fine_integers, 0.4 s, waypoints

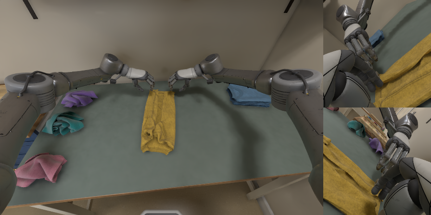R 751 -84 857, 13 29 -95, 0 95 30, 39, tips 14 23 134, 25 78 135, 7 78 135, -11 79 132. L 753 88 856, 13 -29 -95, 0 96 -29, 39, tips 14 -23 134, 25 -79 135, 7 -78 135, -12 -79 132. Base. Head 0 46. Camera 131 0 1342, 70 0 -72, 0 -100 0
75072,-8446,85686,358,29829,4528,3900,1409,2324,13402,2480,7840,13514,675,7848,13518,-1139,7912,13172,75262,8774,85565,-263,29832,-4496,3903,1412,-2327,13371,2505,-7859,13538,673,-7842,13505,-1172,-7875,13164,0,0,0,12,8012

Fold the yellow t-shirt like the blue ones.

75603,-8419,85146,439,29902,4508,3809,1441,2426,13409,2474,7770,13510,673,7855,13514,-1135,7829,13166,75788,8769,85025,-401,29894,-4525,3924,1438,-2337,13375,2502,-7866,13536,669,-7777,13500,-1170,-7882,13161,4664,-2,-18,60,7934
